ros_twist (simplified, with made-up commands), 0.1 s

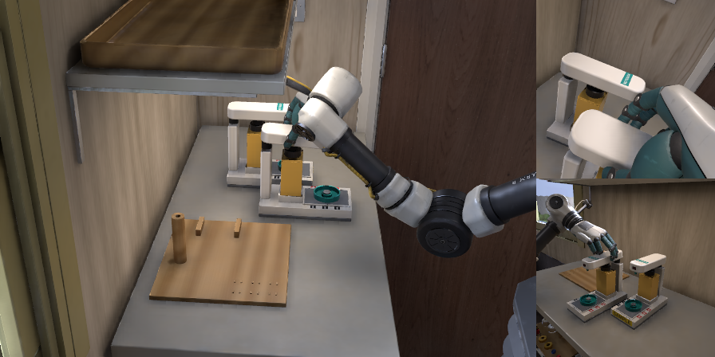R 571 -464 179, 38 -18 -91, 10 -97 24, 46, tips 17 16 124, 24 78 125, 6 77 125, -10 42 56, -22 42 51. Base. Camera 407 745 715, 15 -87 -47, -98 -18 2

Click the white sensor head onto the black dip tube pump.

twist: {linear: {x: 0.000, y: 0.000, z: 0.000}, angular: {x: 0.00, y: 0.00, z: 0.00}}
gripper: {position: 0.031}
thumb: {thumb_x: 0.000, thumb_y: 0.000, thumb_z: 0.000}
index: {index_x: 0.000, index_y: 0.000, index_z: 0.000}
middle: {middle_x: 0.000, middle_y: 0.000, middle_z: 0.000}
ring: {ring_x: 0.000, ring_y: 0.000, ring_z: 0.000}
little: {little_x: 0.000, little_y: 0.000, little_z: 0.000}
cmd_vel: {linear: {x: 0.000, y: 0.000}, angular: {z: 0.00}}
